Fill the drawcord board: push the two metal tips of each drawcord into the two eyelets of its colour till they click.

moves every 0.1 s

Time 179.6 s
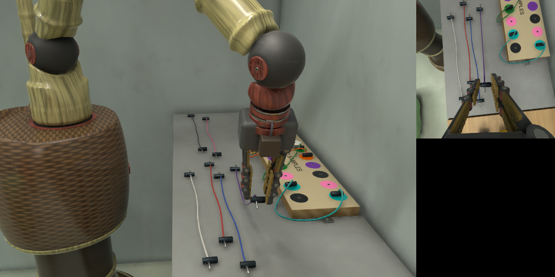C523 R522588401501595531600499500028e455468438

R504457554509507500500
R506472563511507500500
R508482568512506500500
R508491570513504500500
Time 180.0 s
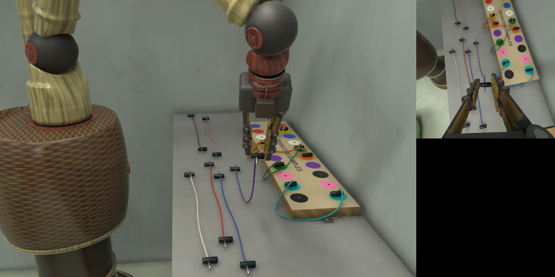C523 R525578426504590543600500491028e452459448

R508495571514501499500
R509498570514500499500
R510501570514500499500
R512505570514500499500
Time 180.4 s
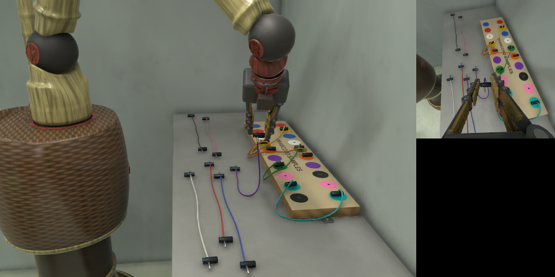C523 R530578454505581559600500491028e454458455

R514509569513500498500
R518515566512501498500
R521523562512501499500
R526534552511500499500
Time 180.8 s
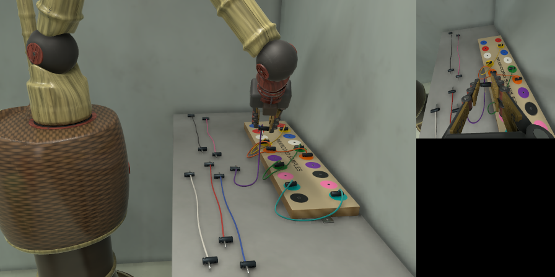C523 R538585479507570571600500491028e462463461

R529541540509500499500
R525540527507501499500
R518533517
R509523508502501499500
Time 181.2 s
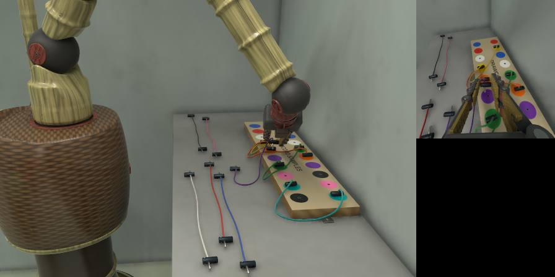C523 R548600489507565576600501491028e475478462

R505514504
R501507501
hold
hold
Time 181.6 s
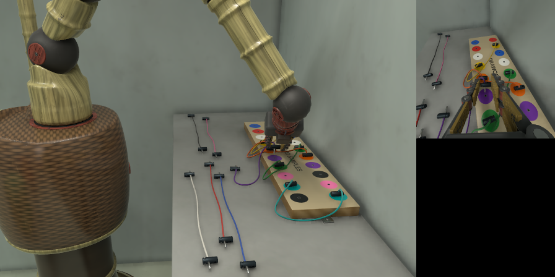C523 R549603489507564576600500491028e477481461

hold
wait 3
R499499498
R498500495
R498501494500500499500
